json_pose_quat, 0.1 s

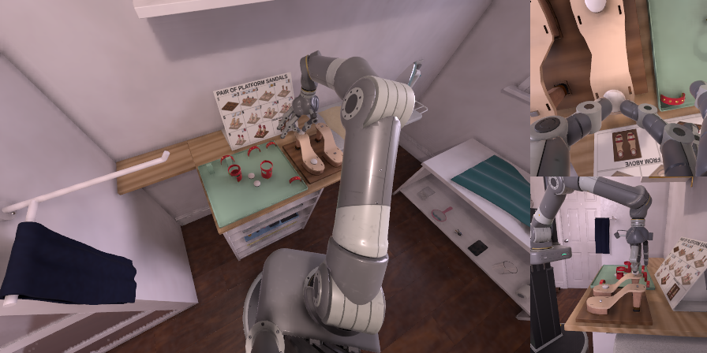R 730 105 154, 0 0 -100, -33 94 0, 9, tips 0 -20 175, 30 94 176, 0 12 177, -30 98 175. Camera 11 168 757, 56 9 -82, 15 -99 0
{"arm": {"position": [0.730, 0.105, 0.154], "rotation": [0.000, -0.166, 0.986, 0.000], "gripper": 0.009, "thumb": [0.000, -0.020, 0.175], "index": [0.030, 0.094, 0.176], "middle": [0.000, 0.012, 0.177], "ring": [-0.030, 0.098, 0.175]}}

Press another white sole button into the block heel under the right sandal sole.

{"arm": {"position": [0.730, 0.105, 0.150], "gripper": 0.000, "thumb": [0.000, -0.013, 0.173], "index": [0.030, 0.095, 0.177], "middle": [0.000, 0.001, 0.173]}}
